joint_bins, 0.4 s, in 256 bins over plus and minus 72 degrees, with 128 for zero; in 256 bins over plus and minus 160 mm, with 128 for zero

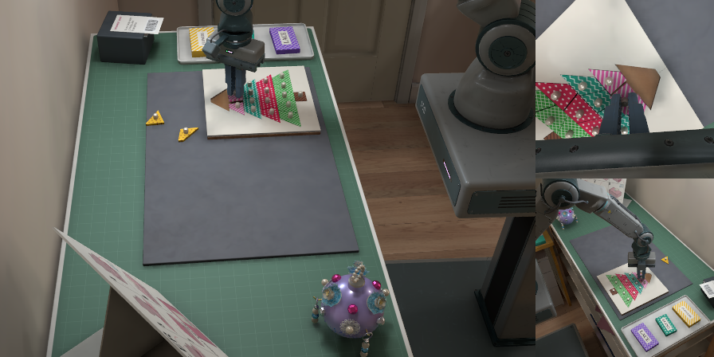R joints 24 39 12 103 -12 39 -66, 558 -133 43, 0 0 -100, 87 -49 0, 9. Torso joints 546. Camera 600 1119 924, -7 -74 -67, -100 7 3

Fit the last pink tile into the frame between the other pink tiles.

128 129 128 128 128 127 128 13 128
